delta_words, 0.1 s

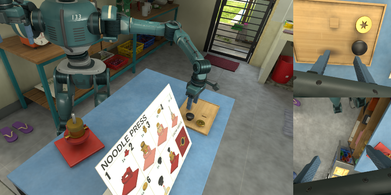R -498 313 733, 0 100 0, 100 0 5, 110. L 270 592 736, 1 100 -1, -64 0 -77, 57. Base. Camera 662, 4 61 79, 100 -7 0

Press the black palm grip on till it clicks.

R right 0 L left 6 up 2 near 26 tipaway 0 B500500500
